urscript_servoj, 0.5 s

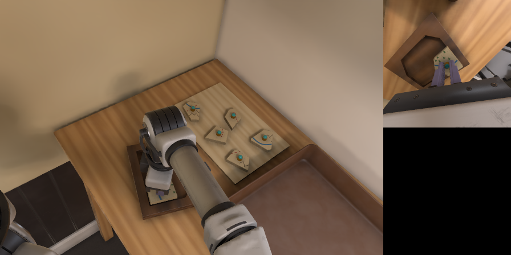R joints 66 102 -93 138 -84 79 123, 562 19 864, 0 0 -100, -78 -63 0, 13. Torso joints 598. Base. Camera 323 -242 1530, 48 40 -78, 73 -68 10
servoj([1.1471, 1.7752, -1.6205, 2.4142, -1.4719, 1.3855, 2.1486])
rq_move(225)
set_torso([0.598])
set_base([0.000, 0.000, 0.0000])

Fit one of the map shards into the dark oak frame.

servoj([1.1323, 1.7711, -1.6320, 2.4083, -1.4823, 1.3812, 2.1536])
rq_move(255)
